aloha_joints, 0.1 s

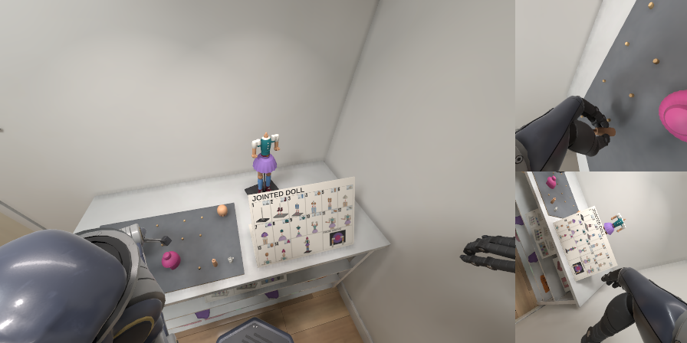R joints 91 66 -45 114 98 -100 -49, 359 -363 374, 30 -17 -94, 51 86 0, 96, tips 15 -12 123, 21 106 124, 4 106 125, -13 107 122, -28 104 102. L joints -19 -11 77 105 -3 -67 -27, 199 562 67, -40 28 -87, -78 -61 16, 8, tips 14 -34 124, 23 -57 126, 6 -58 125, -10 -43 56, -22 -42 51. Torso joints 602. Base. Camera 109 30 729, 69 27 -68, 36 -93 0
[-0.330, -0.190, 1.336, 1.837, -0.046, -1.173, -0.472, 0.09, 0.014, -0.034, 0.124, 0.023, -0.057, 0.126, 0.006, -0.058, 0.125, -0.010, -0.043, 0.056, -0.022, -0.042, 0.051, 1.588, 1.143, -0.785, 1.981, 1.704, -1.753, -0.860, 1.00, 0.015, -0.012, 0.123, 0.021, 0.106, 0.124, 0.004, 0.106, 0.125, -0.013, 0.107, 0.122, -0.028, 0.104, 0.102, 0.602, 0.000, 0.000, 0.000]

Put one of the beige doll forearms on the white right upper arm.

[-0.426, -0.138, 1.333, 1.845, -0.058, -1.181, -0.559, 0.00, 0.016, -0.046, 0.121, 0.022, -0.050, 0.123, 0.006, -0.052, 0.122, -0.010, -0.043, 0.056, -0.022, -0.041, 0.052, 1.588, 1.143, -0.785, 1.981, 1.704, -1.753, -0.861, 1.00, 0.015, -0.012, 0.123, 0.021, 0.106, 0.124, 0.004, 0.106, 0.125, -0.013, 0.107, 0.122, -0.028, 0.104, 0.102, 0.602, 0.000, 0.000, 0.000]
